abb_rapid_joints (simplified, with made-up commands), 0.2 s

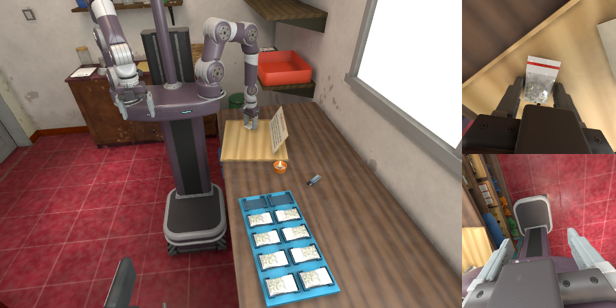R joints -24 -6 3 140 0 43 24, 261 -98 324, 0 0 -100, 0 -100 0, 94. L joints 124 20 70 90 -32 0 35, -78 393 21, 0 -1 -100, 80 60 0, 54. Torso joints 760. Base. Camera 1160 189 785, -79 5 -61, 10 99 -4
T_ROB_R: MoveAbsJ [-24.1,-5.6,2.6,140.0,0.0,43.1,24.1], v10, fine, tool0;
T_ROB_R: g_MoveTo 94.0;
T_ROB_L: MoveAbsJ [124.0,20.2,70.2,89.8,-32.5,0.2,35.0], v10, fine, tool0;
T_ROB_L: g_MoveTo 54.0;
Set_torso [759.6];
Set_base [0.0,0.0,0.0];

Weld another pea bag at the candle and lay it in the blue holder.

T_ROB_L: MoveAbsJ [123.8,18.5,72.6,88.3,-32.4,0.8,35.1], v50, fine, tool0;
T_ROB_L: g_MoveTo 34.0;
Set_base [-0.1,0.1,0.0];
